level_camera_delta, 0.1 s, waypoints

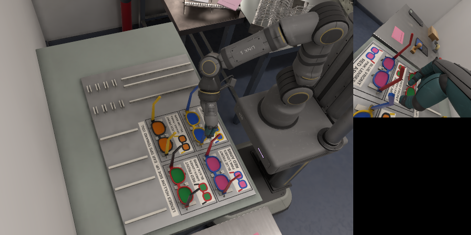R 178 931 530, -3 100 -1, 6 -1 -100, 14, tips 12 21 104, 13 58 105, 5 37 62. Base. Camera 1088, 7 85 52, 100 -9 0

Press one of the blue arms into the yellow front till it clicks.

R503522520499502502501t500500500i500500500m500499501 B500500500
